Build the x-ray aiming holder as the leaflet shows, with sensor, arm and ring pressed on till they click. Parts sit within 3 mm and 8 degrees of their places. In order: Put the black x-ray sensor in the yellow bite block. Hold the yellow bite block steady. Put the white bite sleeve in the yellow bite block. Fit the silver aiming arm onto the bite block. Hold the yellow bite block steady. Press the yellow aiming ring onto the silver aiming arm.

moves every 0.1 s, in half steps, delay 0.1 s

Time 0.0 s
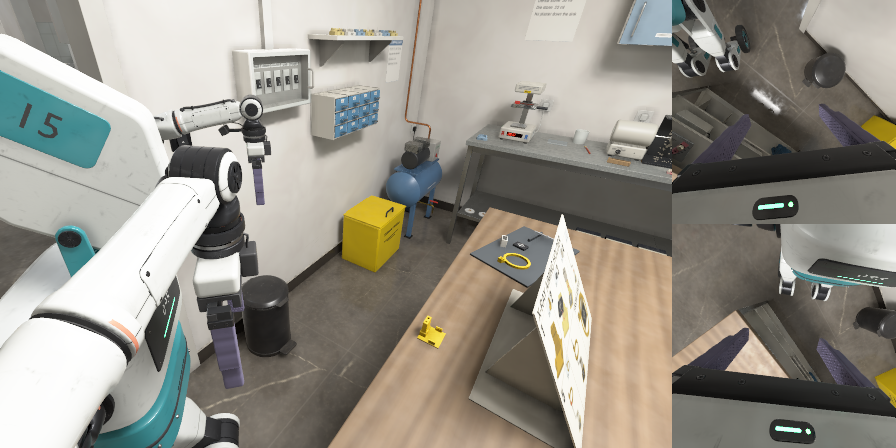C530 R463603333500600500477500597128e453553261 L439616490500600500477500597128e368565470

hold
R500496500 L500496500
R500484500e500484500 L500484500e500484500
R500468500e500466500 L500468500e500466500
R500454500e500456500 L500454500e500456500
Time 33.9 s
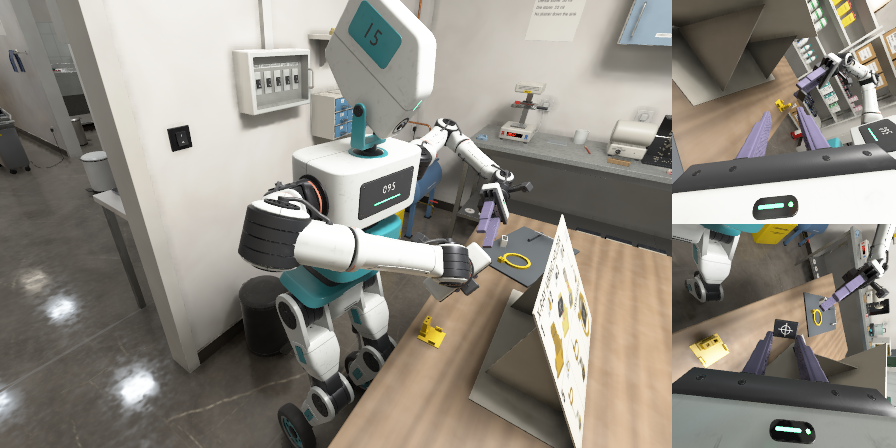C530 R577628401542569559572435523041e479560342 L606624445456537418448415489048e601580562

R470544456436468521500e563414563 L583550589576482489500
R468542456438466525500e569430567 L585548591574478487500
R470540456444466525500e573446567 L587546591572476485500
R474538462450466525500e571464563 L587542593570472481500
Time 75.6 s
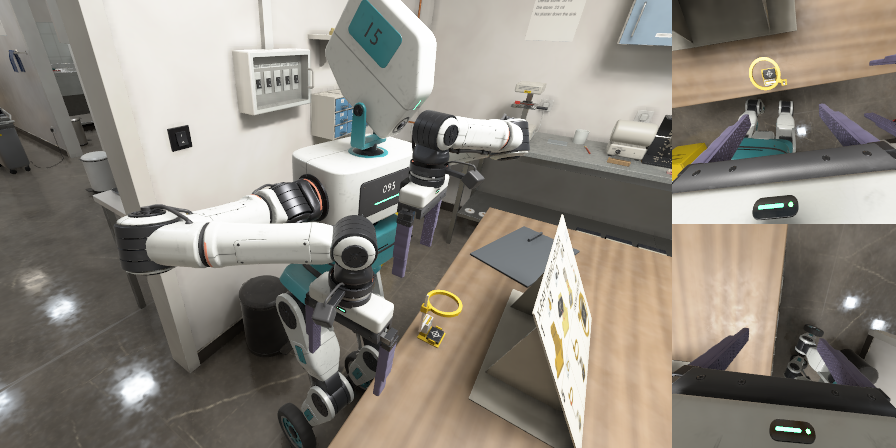C530 R505631344500600500419500558128e431570350 L541604391500600499442499419128e598552438

done
